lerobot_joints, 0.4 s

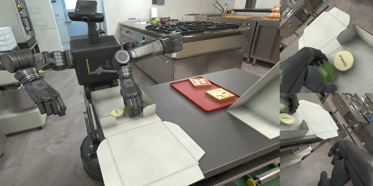R joints 131 57 -105 101 100 -55 7, 572 -223 940, 7 1 -100, 80 60 6, 27, tips 16 18 106, 16 76 107, 6 44 74, -10 40 66, -22 39 60. L joints 119 28 -98 110 66 -81 87, 541 53 870, 0 0 -100, -100 -3 0, 66, tips 15 -6 124, 21 -87 126, 4 -87 125, -12 -88 122, -27 -90 109. Torso joints 145. Base. Camera 1168 -99 1279, -85 28 -46, 34 94 -6
{"right_j1.pos": 130.7, "right_j2.pos": 57.1, "right_j3.pos": -105.1, "right_j4.pos": 101.0, "right_j5.pos": 99.8, "right_j6.pos": -55.5, "right_j7.pos": 6.6, "right_grip.pos": 28, "right_thumb_x.pos": 16.3, "right_thumb_y.pos": 17.6, "right_thumb_z.pos": 106.4, "right_index_x.pos": 16.4, "right_index_y.pos": 76.2, "right_index_z.pos": 107.3, "right_middle_x.pos": 6.2, "right_middle_y.pos": 43.6, "right_middle_z.pos": 74.0, "right_ring_x.pos": -9.8, "right_ring_y.pos": 40.2, "right_ring_z.pos": 65.8, "right_little_x.pos": -21.7, "right_little_y.pos": 39.0, "right_little_z.pos": 59.6, "left_j1.pos": 119.0, "left_j2.pos": 27.9, "left_j3.pos": -98.5, "left_j4.pos": 109.6, "left_j5.pos": 65.9, "left_j6.pos": -80.7, "left_j7.pos": 86.9, "left_grip.pos": 69, "left_thumb_x.pos": 14.7, "left_thumb_y.pos": -6.0, "left_thumb_z.pos": 124.3, "left_index_x.pos": 21.3, "left_index_y.pos": -87.3, "left_index_z.pos": 125.5, "left_middle_x.pos": 3.6, "left_middle_y.pos": -87.4, "left_middle_z.pos": 125.0, "left_ring_x.pos": -12.4, "left_ring_y.pos": -87.9, "left_ring_z.pos": 121.8, "left_little_x.pos": -27.2, "left_little_y.pos": -89.9, "left_little_z.pos": 108.6, "t1.pos": 145.0, "forward.pos": 0.0, "left.pos": 0.0, "turn_left.pos": 0.0}

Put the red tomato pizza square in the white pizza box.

{"right_j1.pos": 130.7, "right_j2.pos": 57.2, "right_j3.pos": -105.1, "right_j4.pos": 101.1, "right_j5.pos": 99.8, "right_j6.pos": -55.5, "right_j7.pos": 6.6, "right_grip.pos": 29, "right_thumb_x.pos": 16.7, "right_thumb_y.pos": 17.3, "right_thumb_z.pos": 106.3, "right_index_x.pos": 16.3, "right_index_y.pos": 76.4, "right_index_z.pos": 107.3, "right_middle_x.pos": 6.2, "right_middle_y.pos": 43.6, "right_middle_z.pos": 74.6, "right_ring_x.pos": -9.9, "right_ring_y.pos": 40.2, "right_ring_z.pos": 66.2, "right_little_x.pos": -21.4, "right_little_y.pos": 39.1, "right_little_z.pos": 60.0, "left_j1.pos": 121.1, "left_j2.pos": 28.2, "left_j3.pos": -97.4, "left_j4.pos": 109.2, "left_j5.pos": 68.4, "left_j6.pos": -81.6, "left_j7.pos": 85.5, "left_grip.pos": 75, "left_thumb_x.pos": 14.7, "left_thumb_y.pos": -1.0, "left_thumb_z.pos": 124.3, "left_index_x.pos": 21.3, "left_index_y.pos": -92.3, "left_index_z.pos": 125.5, "left_middle_x.pos": 3.6, "left_middle_y.pos": -92.4, "left_middle_z.pos": 125.0, "left_ring_x.pos": -12.4, "left_ring_y.pos": -93.9, "left_ring_z.pos": 121.8, "left_little_x.pos": -27.2, "left_little_y.pos": -94.9, "left_little_z.pos": 107.6, "t1.pos": 144.9, "forward.pos": -0.1, "left.pos": 0.1, "turn_left.pos": 0.0}
